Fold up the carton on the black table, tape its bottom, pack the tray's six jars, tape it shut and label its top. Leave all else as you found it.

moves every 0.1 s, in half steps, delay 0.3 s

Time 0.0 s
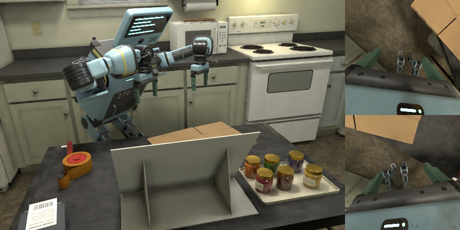C522 R469602552500600500439500421110e409559504 L537606604500600501439501421110e549562679

hold
R500496500 L500496500
R500488500e506506498 L500488500e505508496
R500476500e509504496 L500476500e504510495
R500468500e507494500 L500466500e504496495
R498458501e507486500 L498458501e500488493
R498448501499500498500e507478502 L498448501499500498500e498482491
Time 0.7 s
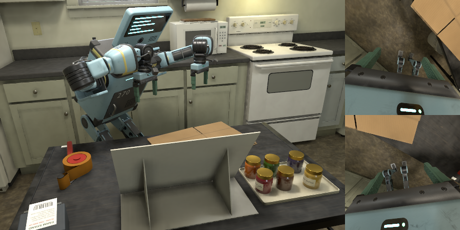C522 R469600552500600500439500421110e410559503 L537604604500600501439500421110e550563679

R500452500e505474504 L500452500e497480492
R500462500e504476502 L500462500e498478494
R502460499e504472502 L502460499e496474495
R502458499e502468503 L502456499e496470495
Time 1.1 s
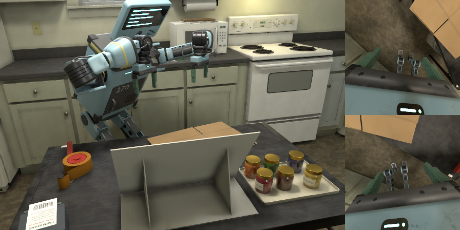C522 R468589552501600500439500421110e411556504 L537593604501600500439500421110e550561677

R500458500e501466504 L500458500e496468495
R498458501e501468504 L498458501e496470495
R500462500e502472503 L500462500e496472498
R500458500e501468504 L500460500e495470496
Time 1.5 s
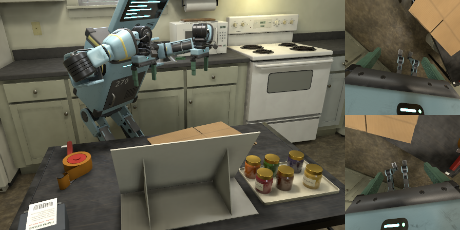C522 R469580552501600500439500421110e412550504 L537584604501600500439500421110e549555676

R500462500e501468504 L500462500e495470496
R498464501e499468506 L498462501e493470498
R500458500e499464506 L500456500e493464498
R500456500e498464507 L500458500e493464500
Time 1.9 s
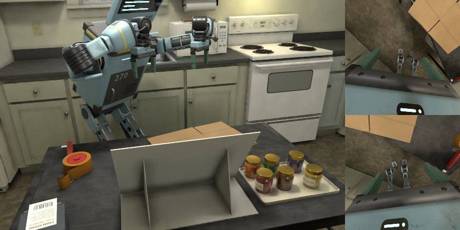C522 R469571552501600500439500421110e412543505 L537575604501600500439500421110e548548675

R500458500e498464507 L500458500e492466499
R500458500e496462508 L500456500e490466497
R499460498e496464508 L500460500e489468498
R499466498e496470508 L500466500e489470498
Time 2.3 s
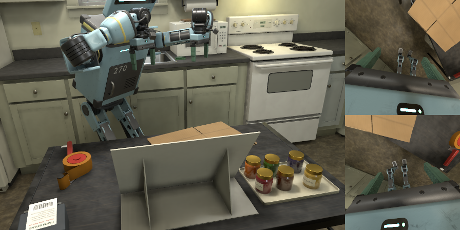C522 R468562552501600500439500421110e412535506 L537566604501600500439500421110e547541675

R500472500e497474510 L502474499e487476500
R502486499e497486510 L502488499e489488498
R502496499501500502500e501500504 L502498499501500502500e492502496
R502506499 L500506500e498510494
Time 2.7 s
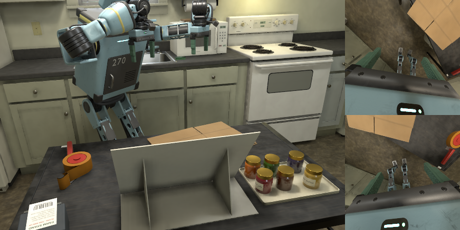C522 R468554552500600500439500421110e410528508 L537557604501600500439500421110e544533675

hold
L500494500
hold
hold
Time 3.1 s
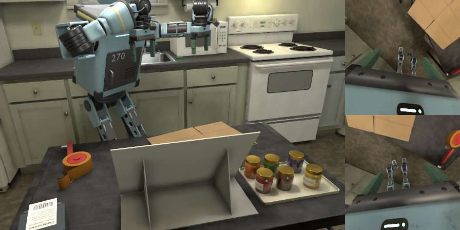C522 R469554552499600500439500421110e410527509 L537557604499600501439500421110e543533674

B502502496
B506506487
B511510476
B516514465
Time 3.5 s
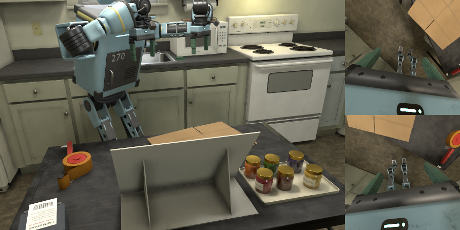C522 R469553552500600500439500421110e410527509 L537557604500600501439500421110e543533674

B521519455
B525522446
B529525439
B532527433
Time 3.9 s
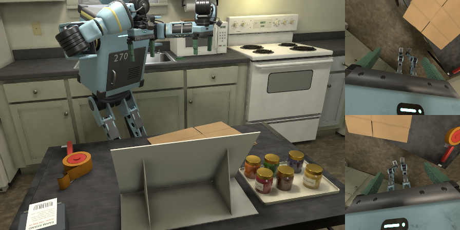C522 R468553548500600500432500426110e407527510 L541557594500600501432501427110e550533665

B534529427
B536530424
B537531422
B537531422
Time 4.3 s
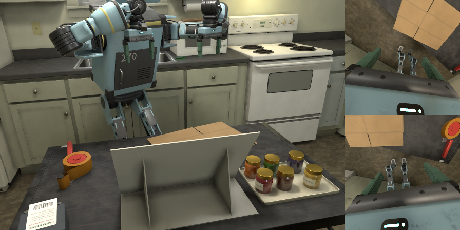C522 R466553539500600500420500441110e399527514 L546557571500600501419500441110e568533640

B536531423
B535529426
B533527431
B530526437
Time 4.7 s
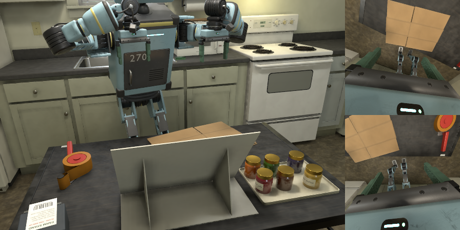C522 R461553530500600500408500461110e390527521 L546557541500600501408500462110e584533604

B526523444
R500498503 B522519452
B518516461
B513512472
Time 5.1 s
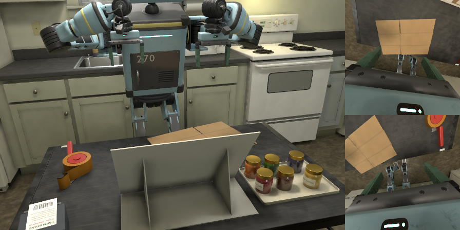C522 R455553522500600500402500481110e383527528 L541557516500600501402500482110e591533568

B508507482
hold
hold
hold
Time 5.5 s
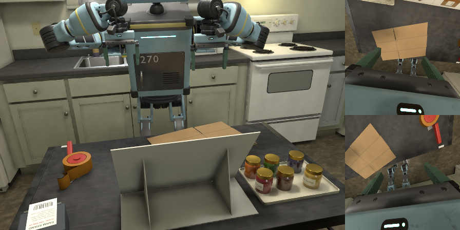C522 R451553519500600500400500492110e380527533 L536557503500600501400500492110e591533547

hold
hold
R513532490502496499460e500500500 L518534454477508502460e525510517
R525562484504494495460e500498500 L539564411454518504460e547528533
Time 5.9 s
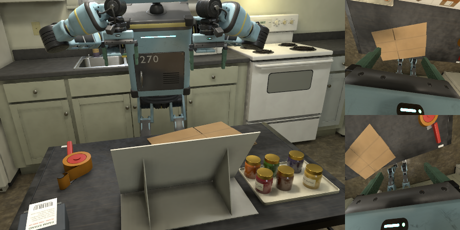C522 R450553519500600500400500492110e380527534 L535557503500600501400501493110e591533545

R530574480504492495460e505506496 L557570396443528497460e554540540
R529572479502492496460e511520492 L569558395436534488460e555540544
R527574480502492496460e518534487 L575540403434542474460e555534551
R527574480500492497460 L576524411433546463460e553528555
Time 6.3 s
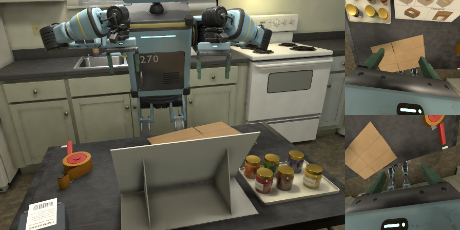C522 R454562517502600502401502489086e380527534 L541566491498598479400499502086e596536549

R527572480502490499460 L566506431437550455460
R527574480502490499465 L555496450442552448465
R527574480499490498500 L539488466446554443500
R527574480497490500500 L524484482450554440500
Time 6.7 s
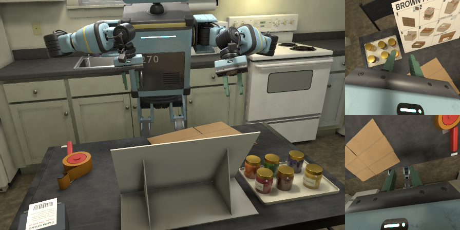C522 R460578512504600504402504483028e383533531 L557574471504577436408527528028e607543559

R527572480498490501500 L508482497454552437500
R527574480498488501500 L494484509456552438500
R527574480497486500500 L481488519458554436500
R527572480496486501500 L475492526461552437500
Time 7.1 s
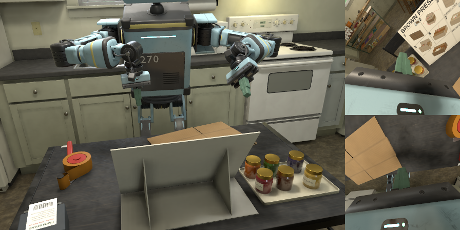C522 R466594508504600504403505475000e389542529 L564571465499546411446574539000e615546570

R526572478497486502500 L466496538462552436500
R525574479497486502500 L460502547462552436500
R526574478497486502500 L454510556464554437500
R525568479495486504500 L455510560464552442500
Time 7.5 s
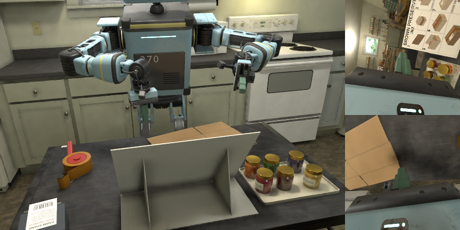C522 R472611503502600503406503465000e397550527 L560568469478523405503597523000e620547580

R516540488 L467502549468538459500
R505512496497496500500 L478490534473524477500
L481486529476518488500
R498500501500500500500 L485484526477516489500
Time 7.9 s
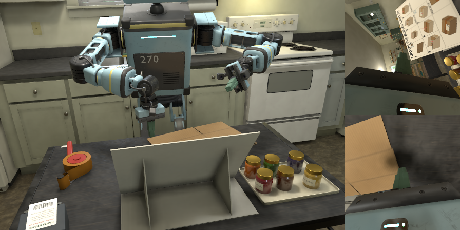C522 R478626499500600501410500456000e406558527 L550570481451515414549586488000e623547588

L487486527476516488500
L486482525474514489500
L492480523474510492500
L498472521472506496500
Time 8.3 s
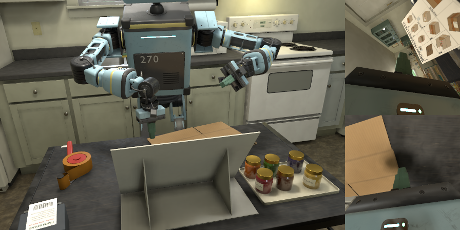C522 R478626499500600500411500455000e407558527 L546567488440506420555576465000e624554593

L500470520472502499500
L501470519470502497500
L503470520472502496500
L501472522471504494500e471556521
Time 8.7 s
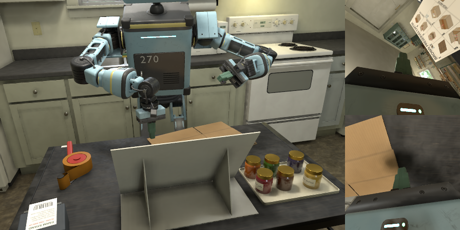C522 R478626499500600500411500455000e407558527 L545562493435495424556564447000e622566599

L489498538464512475500
L473534557458518446500
L468564568456524430500
L474582569460528425500
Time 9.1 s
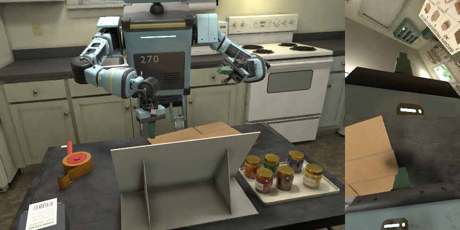C522 R478626499500600500411500455000e407558527 L545557498432482429558546433000e616580605

L481596569465530422500
L490602567468534419500e535446514
L504610569471538420500e536438508
L521612569476540423500
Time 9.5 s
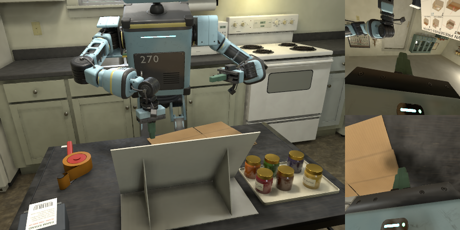C522 R478626499500600500411500455000e407558527 L538572513416504446553492416000e615583611

L541610569480544423500
L557604567483548423500
L573598565486550423500
L585590561490552426500
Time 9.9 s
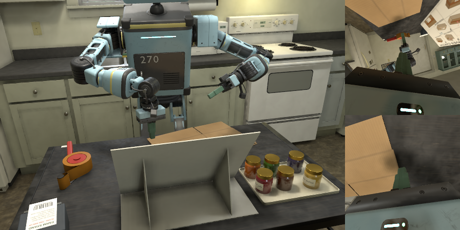C522 R478626499500600500411500455000e407559527 L540596528418546466510453412000e622570614

L599578556493554426500
L612564551495554426500
L618546542499550428500
L617530533503546433500
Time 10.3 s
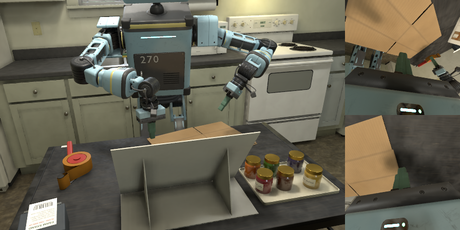C522 R478626499500600500411500455000e407558527 L557617542448584487449457425000e626558614

L584514520504532452500
L543504508504516475500
L514502502
hold
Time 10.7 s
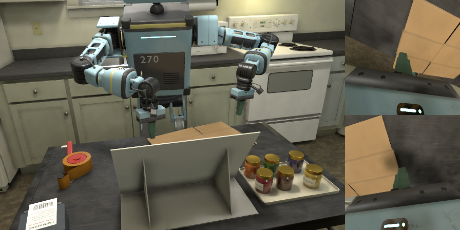C522 R478626499500600500411500455000e407558527 L582626551493600499413493452000e628551614

hold
L498500501500500500500
hold
R502514499 L499514498
R504546499 L499548496
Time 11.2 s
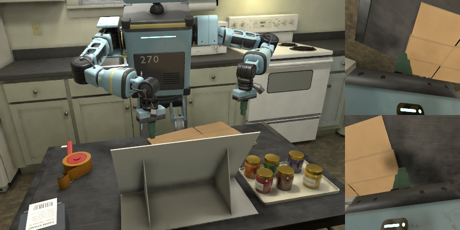C522 R478626499500600500411500455000e407558527 L585626552500600500411500455000e628551613

R507576500 L498578497
R507584500500502500500e523536511 L496586495
R507576500 L498578494
R504558499 L499560498
